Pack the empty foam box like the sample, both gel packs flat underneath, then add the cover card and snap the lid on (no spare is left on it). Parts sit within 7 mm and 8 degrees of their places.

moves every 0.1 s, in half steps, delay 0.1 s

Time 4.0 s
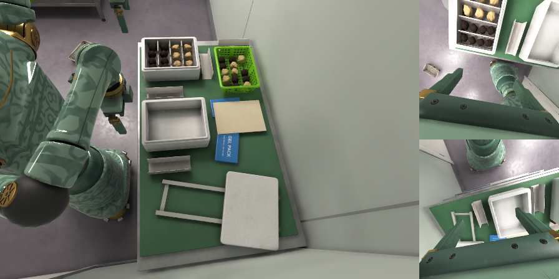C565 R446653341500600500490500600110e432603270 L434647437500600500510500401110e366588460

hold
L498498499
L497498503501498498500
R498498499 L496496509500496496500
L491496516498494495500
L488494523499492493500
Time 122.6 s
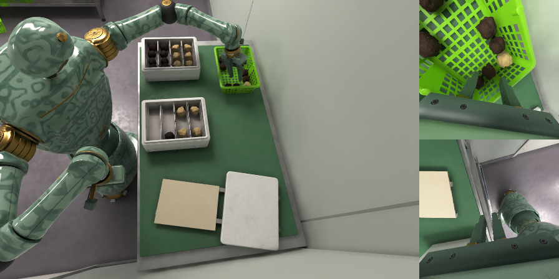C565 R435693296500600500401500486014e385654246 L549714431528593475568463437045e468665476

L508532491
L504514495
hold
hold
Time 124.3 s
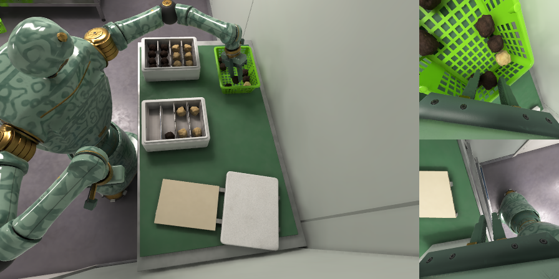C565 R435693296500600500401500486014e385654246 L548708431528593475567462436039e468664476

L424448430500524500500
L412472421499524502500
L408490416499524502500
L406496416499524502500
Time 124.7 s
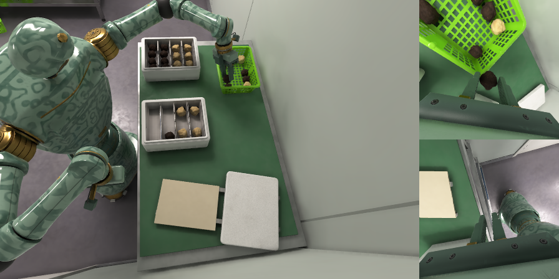C565 R435693296500600500401500486014e385655246 L533697417524593471556462427039e465660479

L404494415499524502500
L405494413499524502500
L405496413499524502500e513480480
L404496415499524502500
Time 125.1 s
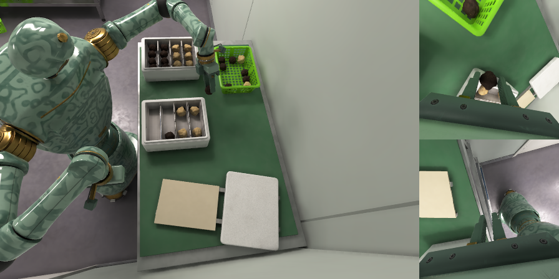C565 R435693296500600500401500486014e385655246 L513696399518593467543462418039e465658478

L404494415499526502500
L404496415500526500500
L406498416500528500500
L406500416499530502500
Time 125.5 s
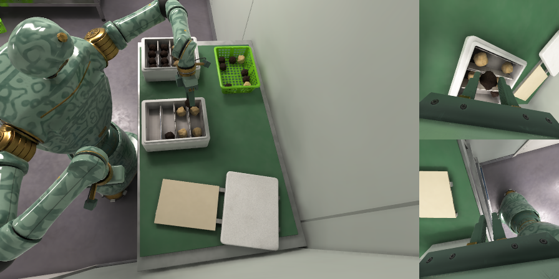C565 R435693296500600500401500486014e385654246 L493695381512593465528463411039e470654471

L418508423499526502500
L441516440499516502500
L467516462
L486510483497502501500
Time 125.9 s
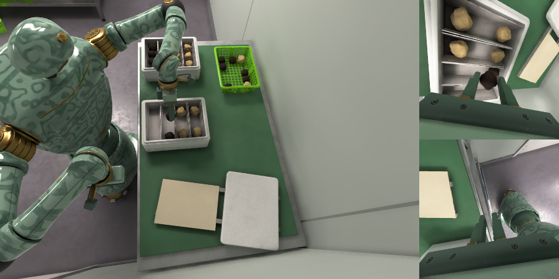C565 R435693296500600500401500486014e385654246 L477696366506593464512463408039e475650458

hold
hold
hold
L495522511
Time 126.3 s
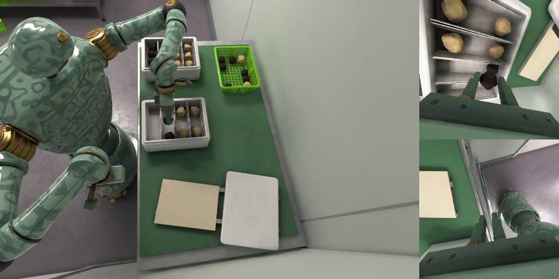C565 R435693296500600500401500486014e385654246 L475698363505593463512462408039e476651456

L494544519
L498554510
L501552492
L500542485
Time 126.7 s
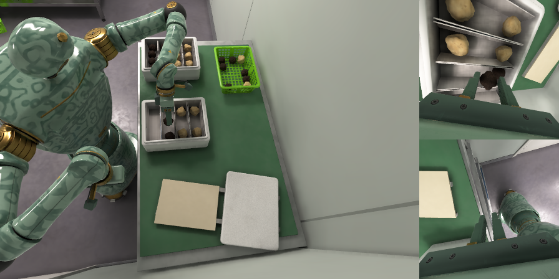C565 R435693296500600500401500486014e385655246 L474706366505593462512462408039e476655459

L498526488
L499512497
hold
L498500499
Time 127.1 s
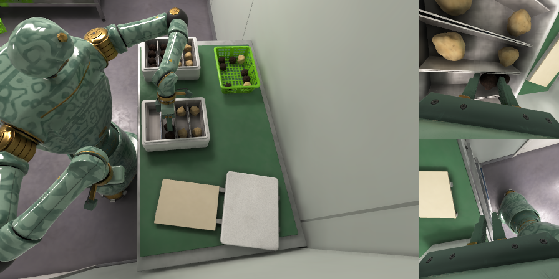C565 R435693296500600500401500486014e385654246 L474712363505593463512462408039e478659456

hold
L500498500500500500503
L499498502
L498494504
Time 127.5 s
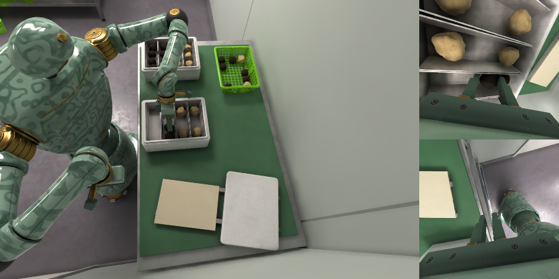C565 R435693296500600500401500486014e385654246 L474713363505593463512462408039e478659456

L497470512
L499444523
L515430537
L534432547503502499500
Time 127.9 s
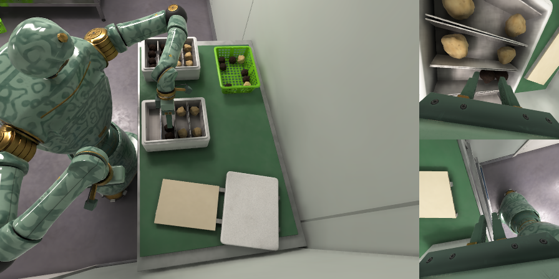C565 R435693296500600500401500486014e385655246 L474706366505593462512462408042e476656459

L556452566513512495500
L573478582522524490500
L583494590524526491500
L586500594522522490500
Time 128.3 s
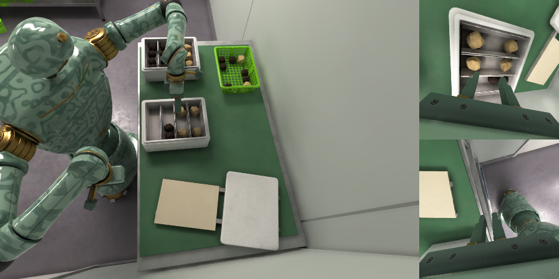C565 R435693296500600500401500486014e385655246 L486696379505595469502469405042e472653467

L584502593521520492500
L582502592521520492500
L584502593520520489500
L586502594520520489500
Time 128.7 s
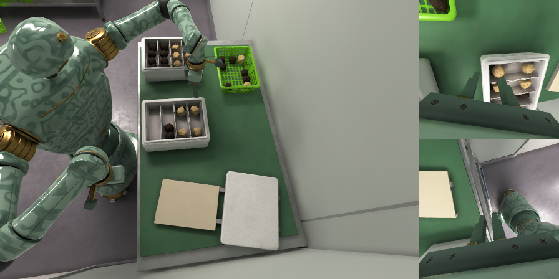C565 R435693296500600500401500486014e385655246 L504696399507598483485484402042e469656473

L587502592518518488500
L587502592517518486500
L587500592517518486500
L587500592517518486500
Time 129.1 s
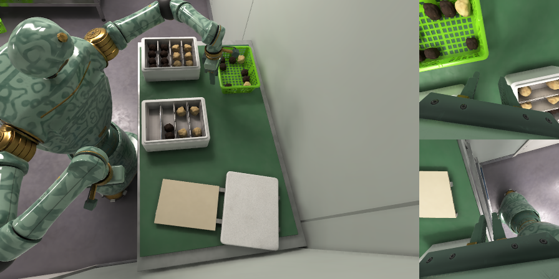C565 R435693296500600500401500486014e385655246 L522696418513599493470497405042e468658475

L587502590515520485500
L587504592516520483500e503506497
L584516587518518484500
L581528579517518486500
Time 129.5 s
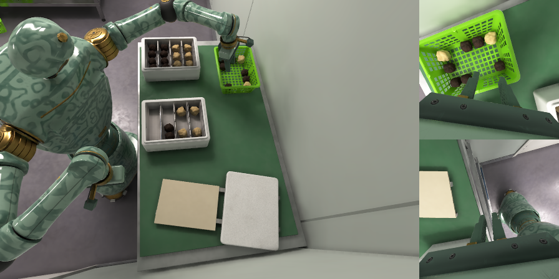C565 R435693296500600500401500486014e385654246 L541696437523597501457511410042e469660474

L563540556511514490500
L541544531506506492500
L518528514
L505510504
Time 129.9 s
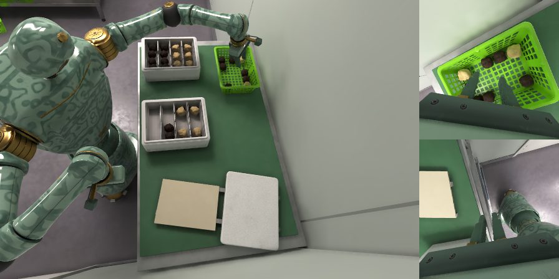C565 R435693296500600500401500486014e385655246 L554704449530595506450521416042e471664471

hold
hold
hold
hold
L508524501500502500503
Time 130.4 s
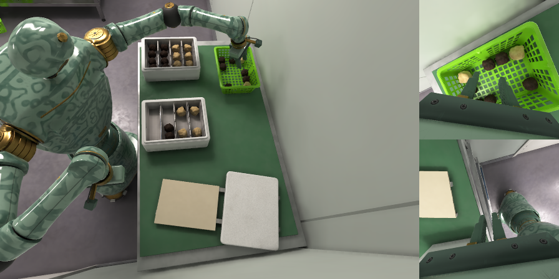C565 R435693296500600500401500486014e385654246 L555705450531595506450522416042e471665471

L518550503
L523564503
L520562504
L515548505
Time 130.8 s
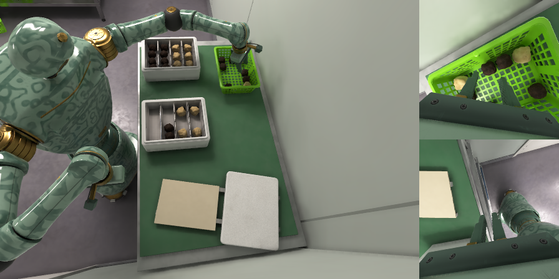C565 R435693296500600500401500486014e385654246 L558712450531595506449522417045e473668469

L510532502
L504516502
hold
hold
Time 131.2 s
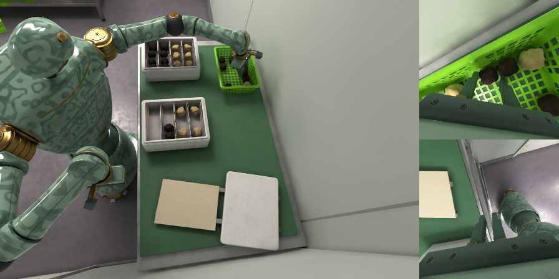C565 R435693296500600500401500486014e385654246 L561722451531595506449522417045e474672467

hold
L500498500500500500497
L500498500500500500496
hold
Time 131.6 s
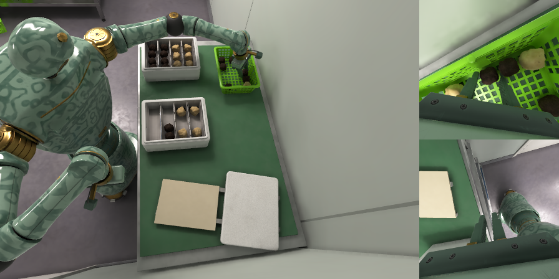C565 R435693296500600500401500486014e385654246 L561722451531595506449522417041e474672467

L498498499500500500497
hold
hold
L497494501
L489470500
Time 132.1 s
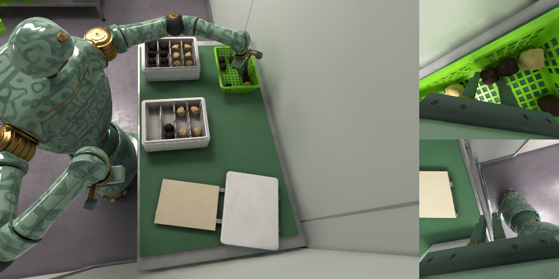C565 R435693296500600500401500486014e385654246 L561722451531595506449522417039e474672467

L480440496
L476414490500496500500
L471404481500494500500e492458509
L451416463500488500500
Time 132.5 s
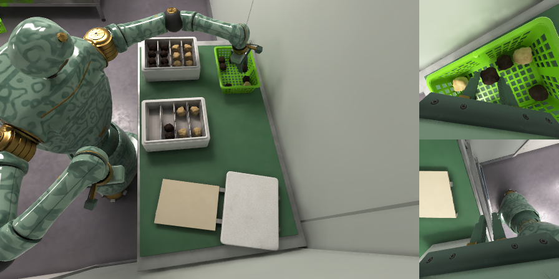C565 R435693296500600500401500486014e385654246 L558711450531595506450522416039e473667469

L427436447502480501500
L413462434502478501500
L406484426499478502500
L402494425499480502500
